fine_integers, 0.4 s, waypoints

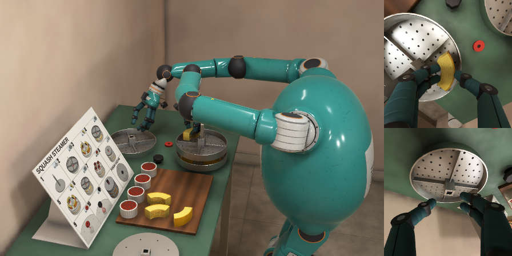R 679 -60 92, 32 47 -82, -83 56 0, 45, tips 0 -32 146, 12 31 147, -12 31 147. L 456 -86 108, -1 1 -100, 83 -56 -1, 24, tips 0 20 145, 12 -21 146, -12 -22 146. Base. Camera -160 1551 1097, 31 -82 -49, -93 -36 2
67950,-6013,9193,-12050,22829,3785,4528,0,-3156,14573,1151,3062,14669,-1152,3103,14698,45640,-8642,10771,-27638,-14713,78,2418,0,1984,14541,1151,-2127,14645,-1152,-2160,14642,0,0,0

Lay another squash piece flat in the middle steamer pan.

67946,-6022,9209,-12048,22827,3785,4573,0,-3182,14579,1152,3146,14660,-1152,3154,14690,45547,-8582,9867,-27643,-14717,83,958,0,954,14200,1152,-1310,14418,-1151,-1464,14467,1,-25,0
